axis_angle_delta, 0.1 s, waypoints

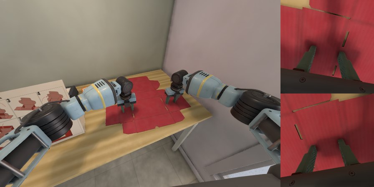R 627 -272 16, 1 3 -100, 14 -99 -3, 49. L 586 37 15, 0 0 -100, 14 -99 0, 50. Base. Camera 194 -7 518, 73 -7 -68, -10 -100 0

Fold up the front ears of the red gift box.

right position: 0.1 -0.4 0.7; rotation: -0.38 -0.68 -0.63 0.6; gripper: 5.0
left position: 0.1 -0.1 0.8; rotation: -0.57 -0.20 -0.80 1.1; gripper: 5.0
base: 0.0 0.0 0.0
